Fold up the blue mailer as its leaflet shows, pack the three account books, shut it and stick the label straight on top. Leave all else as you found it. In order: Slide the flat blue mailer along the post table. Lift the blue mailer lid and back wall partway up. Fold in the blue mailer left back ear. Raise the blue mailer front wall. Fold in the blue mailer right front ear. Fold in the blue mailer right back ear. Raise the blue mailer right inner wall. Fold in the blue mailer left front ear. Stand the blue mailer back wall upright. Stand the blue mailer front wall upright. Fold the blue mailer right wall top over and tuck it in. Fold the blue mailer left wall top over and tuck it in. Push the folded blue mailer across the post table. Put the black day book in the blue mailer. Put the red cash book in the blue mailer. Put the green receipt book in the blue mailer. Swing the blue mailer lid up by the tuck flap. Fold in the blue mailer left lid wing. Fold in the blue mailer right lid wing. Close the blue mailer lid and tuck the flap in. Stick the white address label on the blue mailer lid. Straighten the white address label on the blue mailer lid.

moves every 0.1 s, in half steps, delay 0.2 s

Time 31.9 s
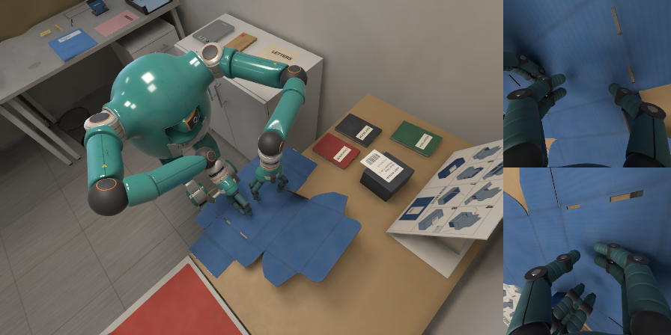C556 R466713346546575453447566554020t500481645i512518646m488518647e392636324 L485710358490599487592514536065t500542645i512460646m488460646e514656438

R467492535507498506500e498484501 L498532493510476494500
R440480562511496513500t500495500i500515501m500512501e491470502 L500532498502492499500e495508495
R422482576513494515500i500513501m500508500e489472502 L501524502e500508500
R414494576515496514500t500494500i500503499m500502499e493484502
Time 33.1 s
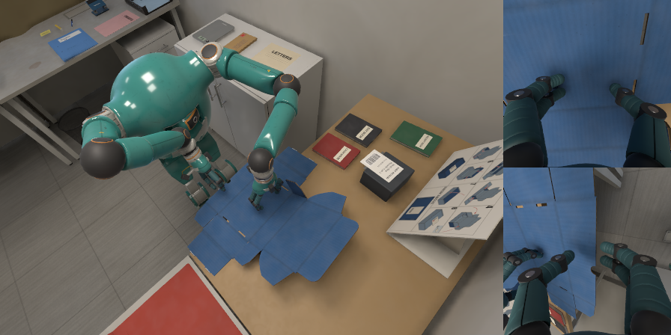C556 R439714371538586466436551557037t500473645i512527647m488527647e400611340 L484716356500600499579501562066t500542645i512459646m488459646e508656428

R509520490493500494500t500502500i500498500m500498500e523524506
R526506477492500490500t500505499i500496499m500496499e503530480 Li500498501m500498501
R529488474492500490500t500502500i500498500m500498500e485520470 Lt500499500
R524470479497500497500t500507498i500494499m500494499e465498467
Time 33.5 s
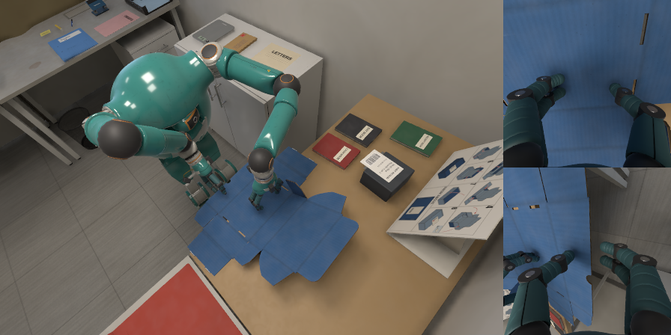C556 R440719370542582462439557555037t500473645i512527647m488527647e408611347 L484716356500600499579501562066t500542646i512459647m488459647e508656429

R518456484503500505500t500501500i500499500m500499500e447474471
R516448483510500511500t500506499i500495499m500495499e431464469
R524446479511498513500t500510497i500490497m500490497e430466473
R531448473513498513500t500517493i500482494m500482494e435472478 Lm500498500
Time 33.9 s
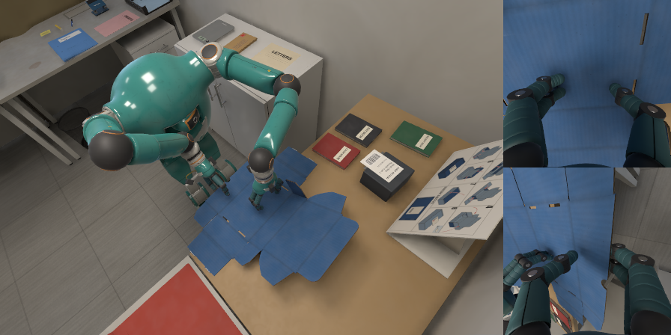C556 R444714366543581460440559554029t500478644i512524646m488524646e401611341 L484716356500600499579501562066t500542646i512459647m488459647e508656429

R541456467513500513500t500511495i500485495m500485495e451484482
R546468462514500511500t500509496i500486495m500486495e468494486
R549482458510500509500t500499501i500494498m500494498e487502493
R550496456505500505500t500500501i500494498m500494498e503510495
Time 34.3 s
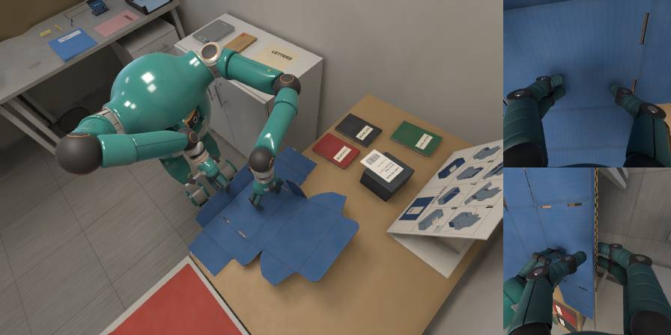C556 R449704361534588468434547559009t500492639i512518645m488518645e389606336 L485716356500600499578501562066t500542646i512459647m488459647e508656429

R547508458e512516495
R544518461t500499500i500496499m500496499e516520494
R517506479502500499500t500488505i500504503m500505503e499510494 Lm500498500
R477472509507498498500t500488506i500506504m500507504e464482496
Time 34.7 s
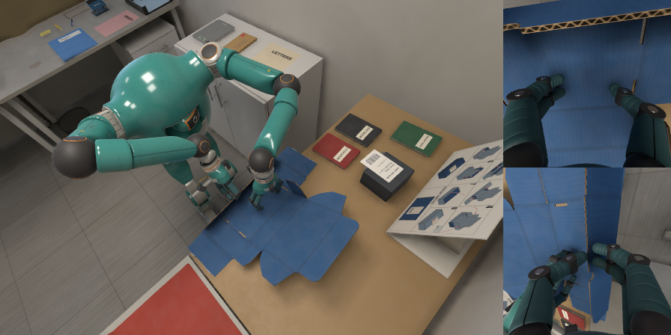C556 R459702353530591472432541561005t500492640i512515644m488514643e388608334 L485716356500600499578501562066t500542646i512459647m488459647e508656429

R443452513518496494500t500485505i500512504m500513504e412470483
R423456494536492488500t500491502i500511503m500508502e354496457
R419468468549490485500t500493500i500509501m500505500
R423486443553488484500t500493500i500510499m500506499e314584445
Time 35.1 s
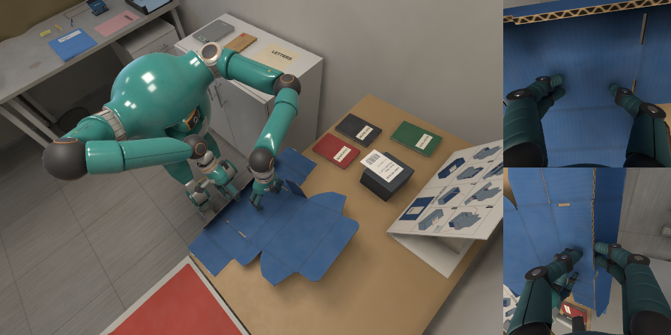C556 R455698353532592479432538563023t500481645i512521647m488520647e380606332 L485716356500600499578501562066t500542645i512459647m488459647e508656429

R430502422554488482500t500498500i500501499m500500499e332608464 Lm500499500
R433518412551490483500t500492500i500505499m500508500e370598485
R436530417549490485500t500486500i500510499m500514500
R443556429544490488500i500510499
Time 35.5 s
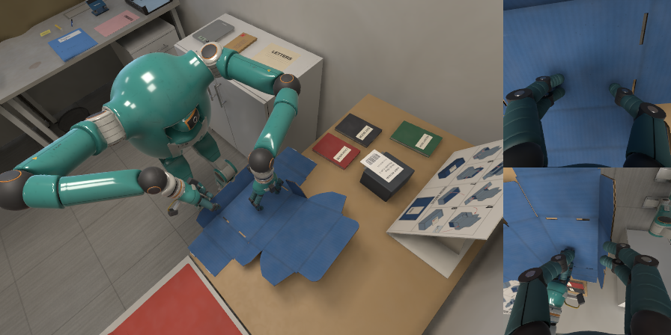C556 R439694343543588517431520569040t500472646i512532647m488527647e342621322 L485716356500600499578501562066t500542645i512459646m488458647e508656429

R453586446537490492500t500491500
R469578466526492496500
R487538487
R499508498502498500500
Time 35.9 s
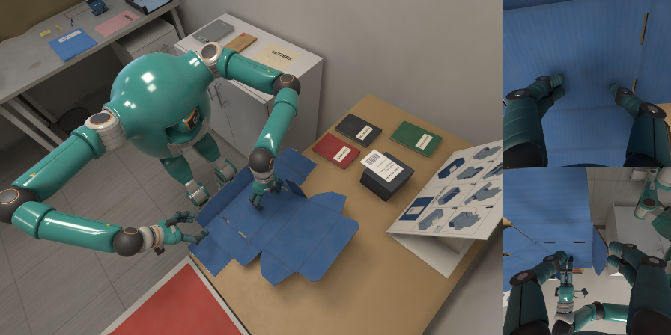C556 R426706328548573548427503568064t500459646i512540647m488540647e331635320 L484716356500600499578501562066t500542645i512459646m488459646e508656429

Lt500500501
Lt500500501m500500501
R513500513 Lt500501500
R529496534500502500500 Lt500500499
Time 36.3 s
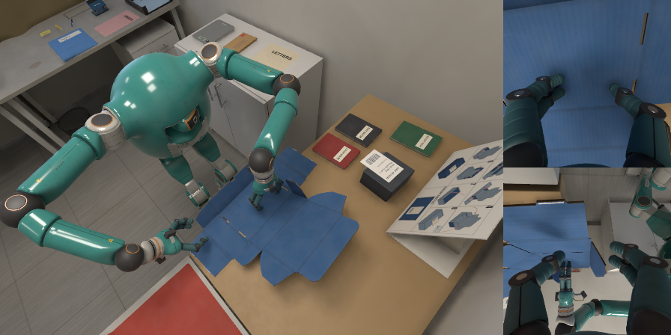C556 R424710327548570553426500567066t500458646i512541646m488541647e332638319 L485716356500600499578501562066t500542646i512459646m488458646e508656429

R540494532 L501524504t500500499
R541494510
R542496489 Lt500500501
R543496475e541498491 Li500498501
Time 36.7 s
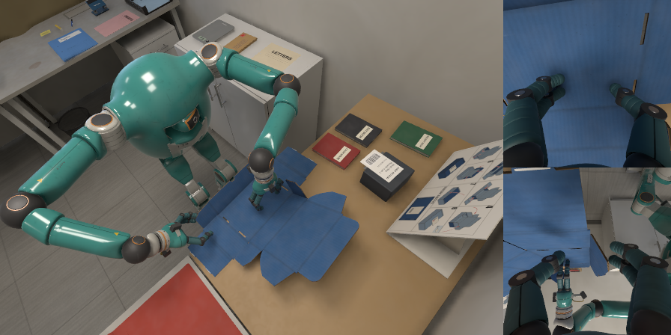C556 R429709332548571552426500568066t500458646i512541646m488541647e334637319 L484716356499600498578501562066t500542645i512459647m488459647e508656429

R549496477 Lt500499501
R557494485m500498500
R561496504m500497500
R562498523 Lm500499500
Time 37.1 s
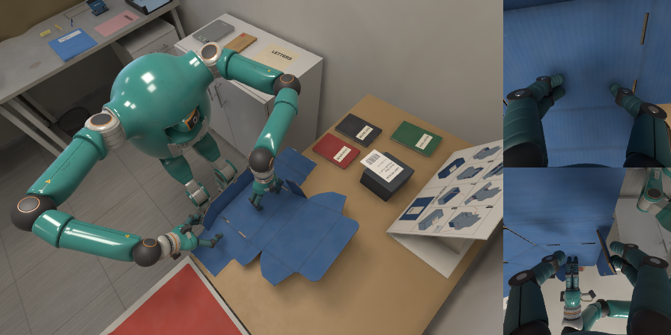C556 R438708328548571552426500567067t500458646i512541646m488543647e343638317 L484716356500600499578501562066t500542645i512459647m488459647e508656429

R558502541m500497500 Lm500500499
R551504551500502500500m500496500 Li500497501
R539510561
R526514564 Lm500500501
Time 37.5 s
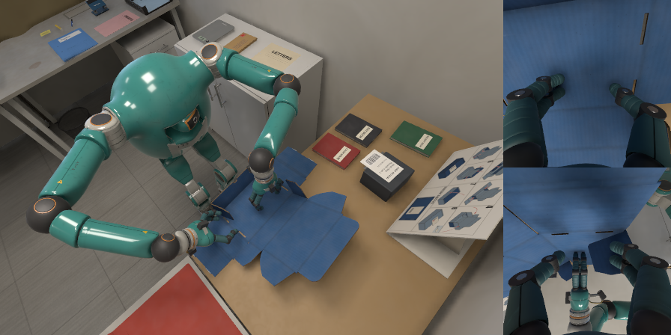C556 R451708333548571552426500567066t500458646i512541646m488541647e354638315 L484716356500600499578501562066t500542645i512459647m488459647e508656429

R509514521500502500500 Lt500500501i500498501m500500501
R492512447500506500500m500501500
R479510400500510500500e478512497
R471508390502510500500m500502500e480510499
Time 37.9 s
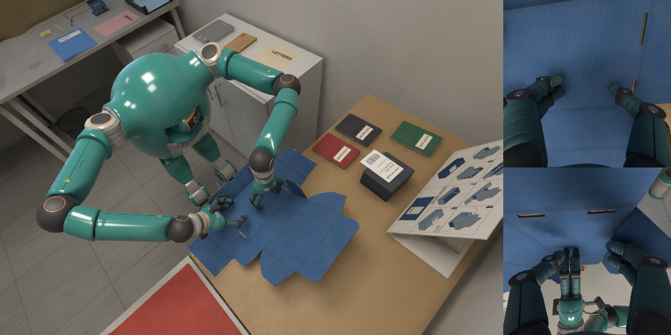C556 R457710343548571552427500568065t500458646i512541646m488539647e359638315 L485716356500600499578501562066t500542645i512458647m488458647e508656429

R470504394500508500500
R470502394500510500500t500501500i500499500m500501500
R486500396500510500500
R511500402500508500500
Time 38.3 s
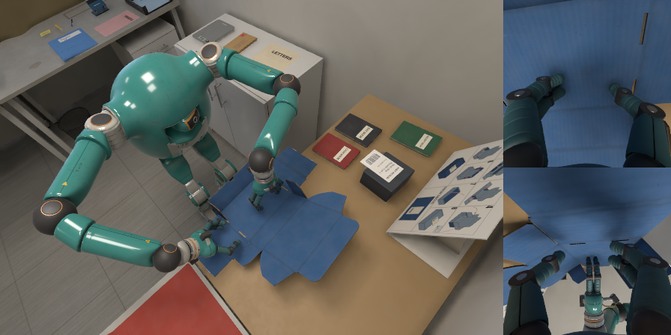C556 R451711321551571549431500573066t500458646i512541646m488540646e355641315 L485716356500600499578501562066t500542646i512459647m488459647e508656429

R538502410500508500500
R554504418500510500500
R547512439500508502500 Lt500501500
R526524467
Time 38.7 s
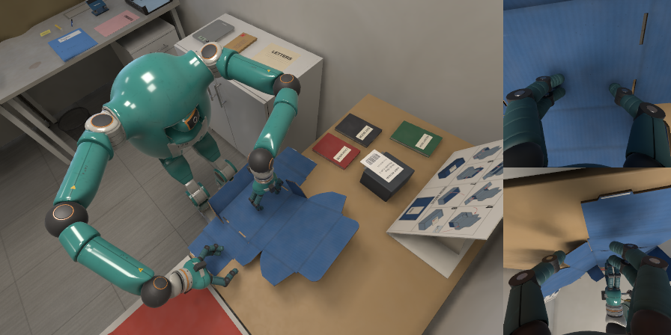C556 R453711300555570546436500577065t500459646i512540646m488540646e362647315 L484716356500600499578501562066t500542646i512459647m488459647e508656429

R507526489498502500500 L501524504502504500500
R491516504 L501524504502506500500
R485502513 L499524504502508499500
R484500515 L499524504502510499500
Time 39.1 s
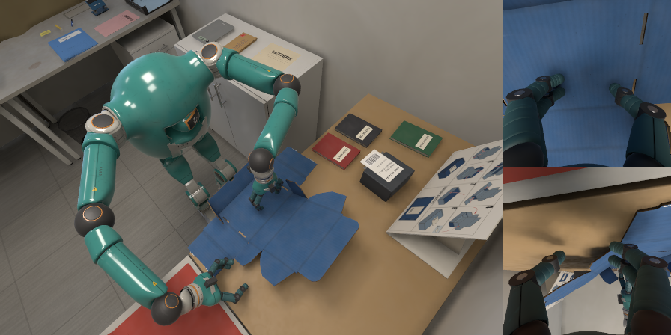C556 R459714292556571544439499579065t500459646i512540646m488540646e373653316 L485716356500600499579501562066t500542646i512459647m488459647e508656429

R484500515 L499524504502510500500
R484502517 L501524506502510500500
R489498510i500504501 L501524504502510499500
R500488500i500506501
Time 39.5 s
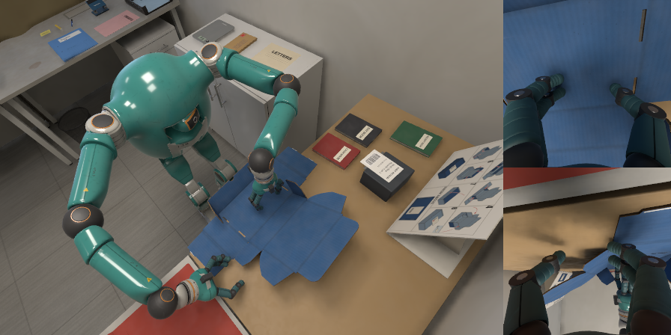C556 R455714295556571543439500579063t500459646i512536646m488540646e366651315 L484716356500600499581501559067t500543645i512458647m488459647e508656429

R506484499500496500500 Lt500499500i500499501
R504492509500484500500i500501500
R499500512500482500500 Li500500501
R501502506i500499500
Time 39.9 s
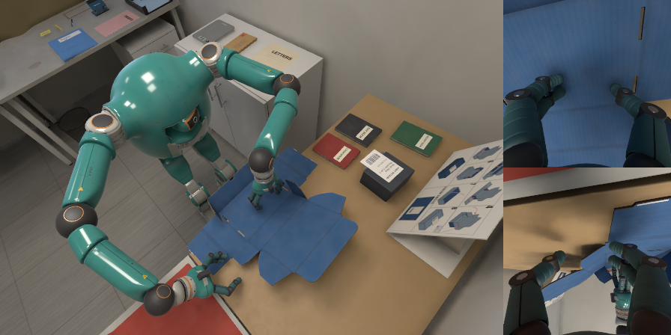C556 R454712297556571544438500579065t500459646i512540647m488540646e364649315 L484716356500600499583501556067t500543645i512458646m488459647e508656429

hold
Lm500499500
Li500501501
hold
Lt500498501
hold
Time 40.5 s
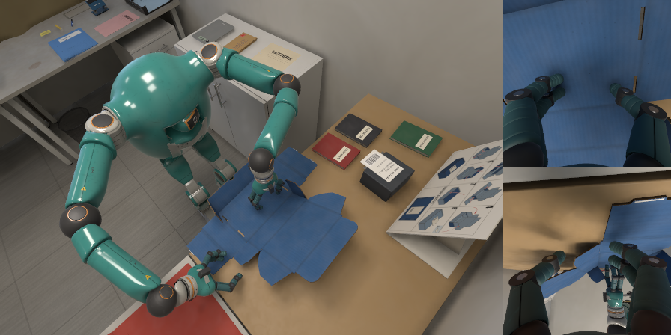C556 R454712299552571548432500573064t500459646i512540647m488540646e366650315 L484716356500600499583501556067t500543645i512458646m488459646e508656429

hold
R526506510500494500500 Li500502501
R545510525500488500500e550508508
R532510538e526494502 L501524504502502500500t500498500
R504504544500496500500e480484497
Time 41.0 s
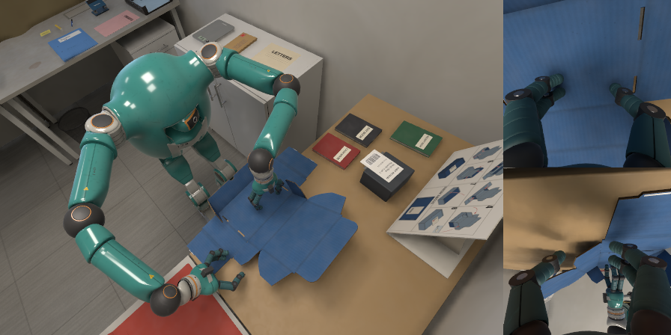C556 R458712301551571549430500571064t500459646i512540647m488540646e369650315 L484716356500600499583500556067t500543646i512458646m488459646e508656428

R477496544e450476494 Li500503501
R466488541
R472476547 Lt500498500
R487470553 Li500504501
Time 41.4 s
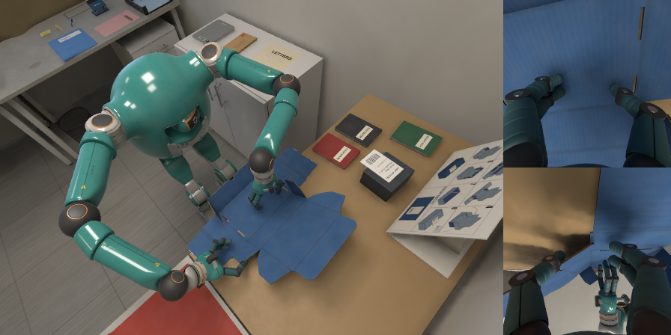C556 R457712310549571551428501569065t500458646i512540647m488540646e367648315 L485716356500600499583500556067t500542646i512458646m488459646e508656428

R509472558
R528482562
R545494560502500500500t500502500
R555506554 Li500504501m500499501
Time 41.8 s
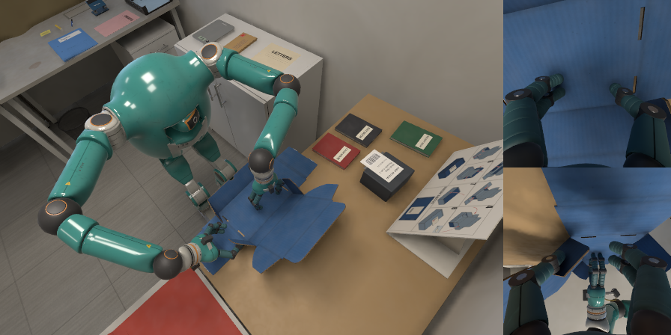C556 R455706322549571551428501569065t500458646i512540647m488540646e359641315 L484716356500600499583501556067t500543646i512458646m488459646e508656428

R562520543
R556520534t500501500m500499500e552506506 Li500505501
R519474523494498501500i500499500e515468506
R479422511485498501500
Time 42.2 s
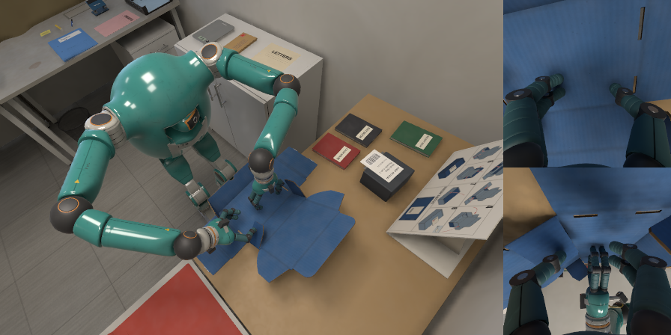C556 R467708333549571551428500569063t500460646i512540647m488540646e367641316 L484716356500600499583501556067t500543646i512458647m488459647e508656428

R443420497484498500500t500504500i500497500m500497500
R422450481484496500500t500508499i500494499m500495499 Lt500497500i500506501
R407478468483496502500t500511498i500492499m500492499
R396500461483496502500t500499500i500499500m500499500
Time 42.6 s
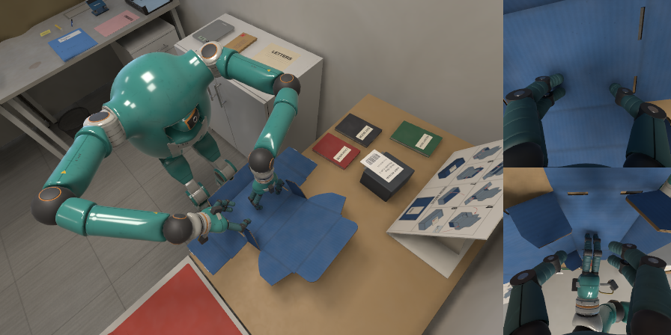C556 R460695334549575544427507568059t500462646i512538647m488538646e362631317 L484716356500600499583501556067t500542646i512458647m488459647e508656429

R394520462485496501500
R397534465485496501500m500502501
R400548470483496502500i500501500 Lm500499500
R403556475483498502500t500501500m500499500 Li500506500
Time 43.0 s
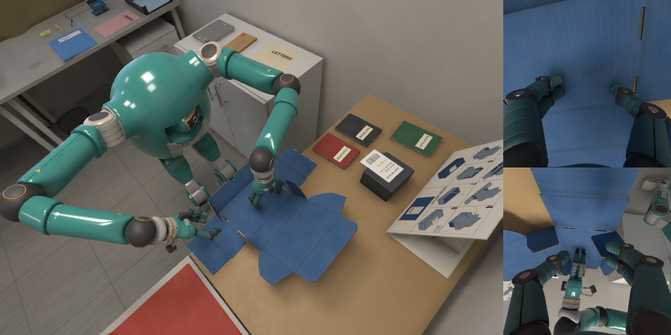C556 R437696326547580536425515565054t500464645i512535646m488536646e341628319 L484716356499600499583501556067t500543645i512458647m488459647e508656429

R403562477483498502500t500501500i500499500m500499500
R405566477484496500500 Li500507500
R408568480484496500500t500504500i500497500m500497500 Lt500496500
R419568485485498501500t500501500i500499500m500499500
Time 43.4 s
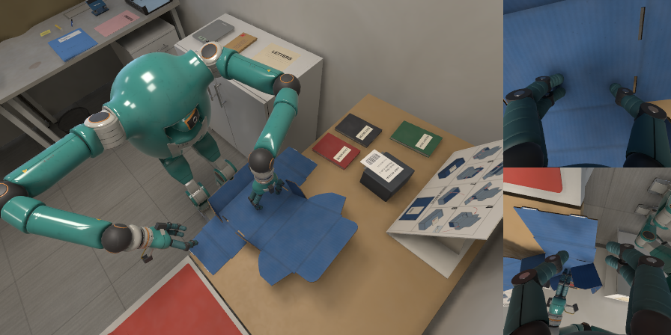C556 R416708321546585526424523561055t500464645i512536646m488535647e323631324 L484716356500600499583501556067t500543645i512458647m488459647e508656429

R452578495499498494500
R488582505514500483500
R519564517522500476500t500499500
R535538527524500475500 Lm500498501
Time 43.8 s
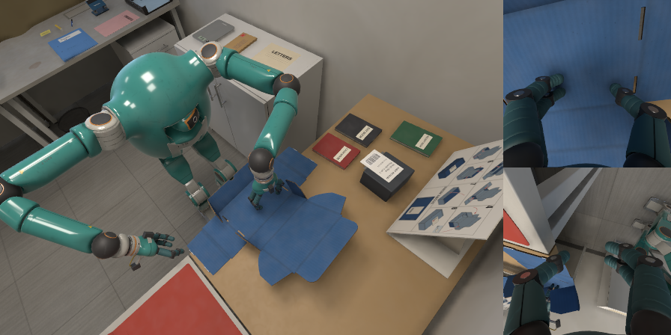C556 R402724319550583524424529558052t500465645i512534647m488534647e313634329 L484716356500600499583501556067t500543645i512458646m488459646e508656429

R547510534527500474500e534526477 Li500508501
R549494534527500474500 Lt500495500
R533492518516500483500 Lm500498500
R513498507 Lm500498500
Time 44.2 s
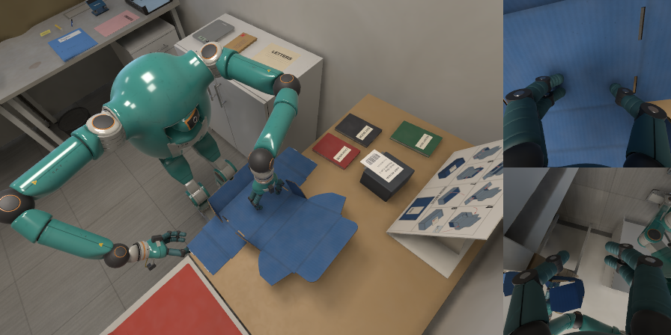C556 R410731326564566538430531564053t500465645i512534647m488534647e320640324 L484716356500600499583501556067t500543645i512458647m488459647e508656429

R504500501
Li500508500
R502494499
R500468498
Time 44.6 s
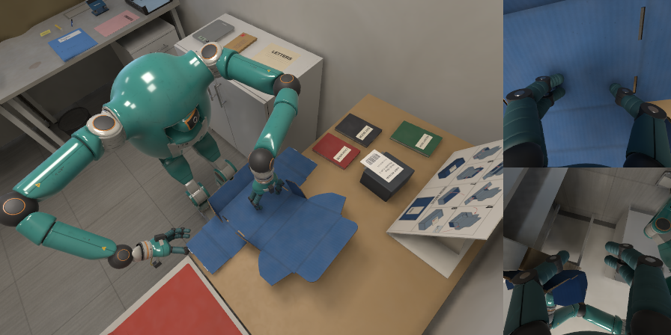C556 R412730328567561541431531566053t500465645i512534647m488534647e322642323 L484716356499600499583501556067t500543645i512458647m488459647e508656429

R500440500 Li500509500
R503426505500500502500
R508426508497502503500 Lt500495500
R517428514494502507500
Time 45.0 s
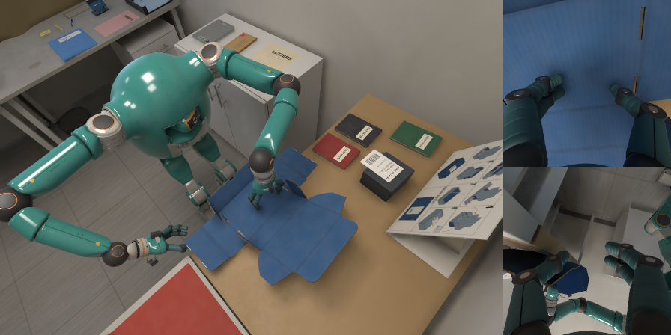C556 R412721328567561541431531566053t500465645i512534647m488534647e319639325 L484716356500600499583501556067t500543645i512458647m488459647e508656429

R524432522492504508500 Lt500494500
R528434529489504510500
R533438535489504510500
R540448538491506510500
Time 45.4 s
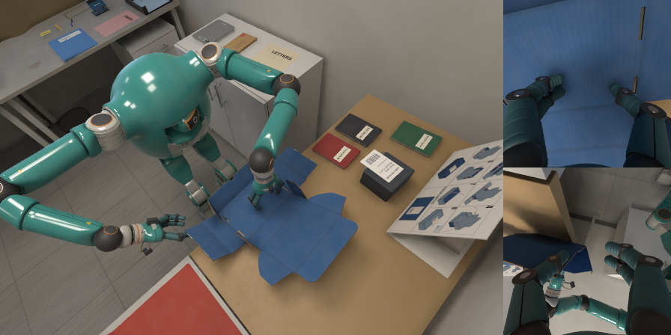C556 R416705332565567536431531566053t500465645i512534647m488534647e313634329 L484716356500600499583501556067t500543645i512458646m488459646e508656428

R545456544491506512500
R549466547489504512500e540480481 Li500510500
R550474549489504510500e555474478
R548482548491506510500
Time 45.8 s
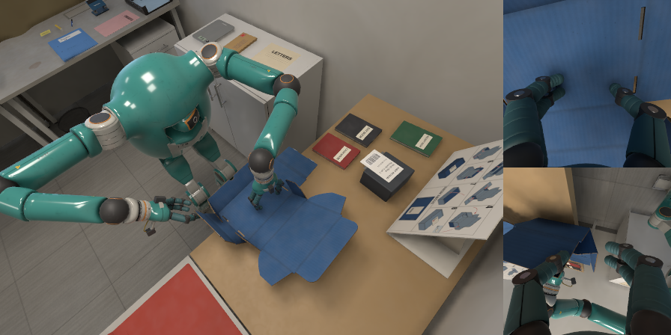C556 R424694340560575528431531566053t500465645i512534647m488534647e315632329 L484716356500600499583501556067t500542645i512458646m488459646e508656428

R546492550491506510500
R532494549494504509500 Lm500499500
R513494548497502505500
R495494546 Lm500500501
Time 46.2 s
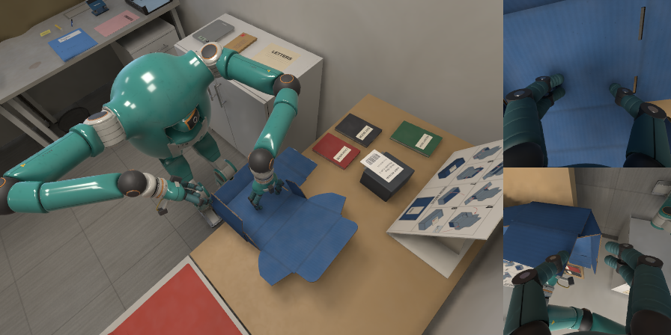C556 R434691351555581519431531566053t500464645i512534647m488534647e329626324 L484716356500600499583501556066t500542645i512459646m488459646e508656428

R488492542500500502500
R512492526503500503500
R548492507508500508500m500499500
R581496472515500516500t500501500i500499500e588486486
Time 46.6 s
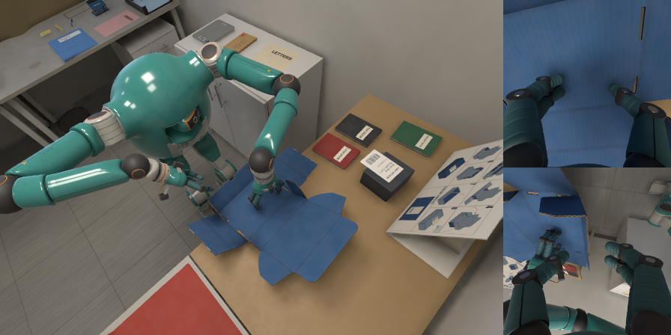C556 R433689361554583518431531566053t500464645i512534647m488534647e333623323 L484716356500600499583501556065t500542645i512459646m488459647e508656428

R600498442522500522500e606498486
R605498430525500524500t500504500i500497500m500497500e614512488
R600498433523500524500t500501500i500499500m500499500
R568498457515500514500 Lt500496501i500507501
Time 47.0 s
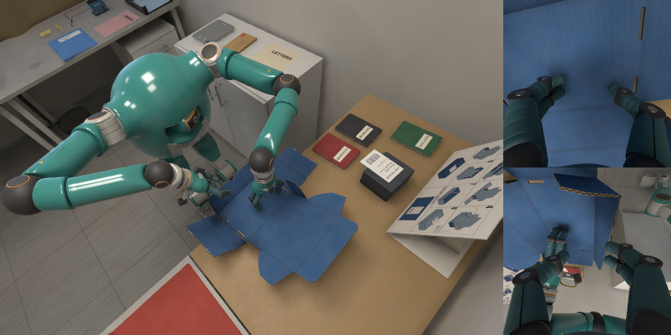C556 R451688354542586528428513569052t500465645i512534647m488534647e351621320 L484716356500600499583501556064t500541645i512461647m488459647e508656429

R527500482m500501500 Li500506501
R504500493500502500500
Lt500497500
L501522504502504500500i500505500
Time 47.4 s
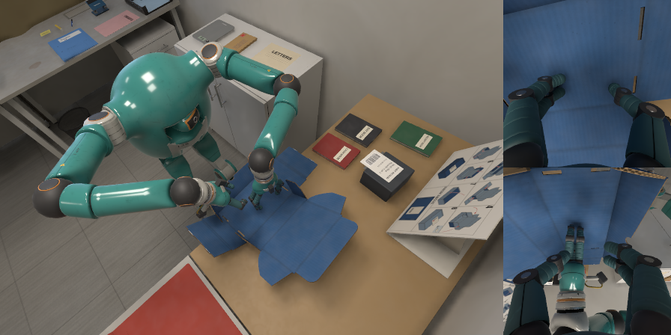C556 R462687347534587536427500569050t500466645i512533647m488533647e367625319 L484716356500600499583501556064t500541646i512461647m488459647e508656429

L503498513493520502500i500504500
L507464524483542504500
L510438535476552507500t500500499i500499500m500501499
R501502502t500501500m500499500 L511436548475554509500t500503500i500496500
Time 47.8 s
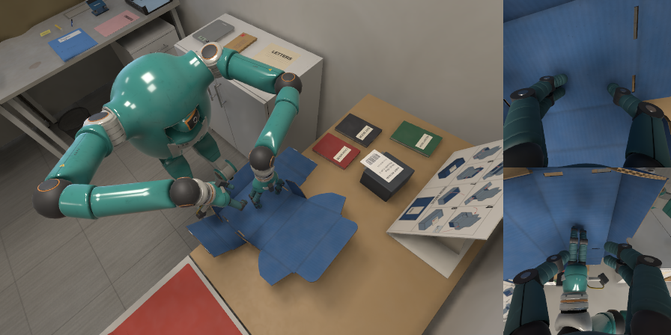C556 R462688346534587536428500569050t500466645i512533647m488533647e367625320 L485715358498600496588503547060t500539646i512464647m488458647e509656430

R521530515494500509500 L516450561475554509500i500495500
R545564533487500520500i500499500 L521464569475552509500
R561582545482500524500 L525470576477552509500t500501500
R563584546482502524500 L527472578477554509500
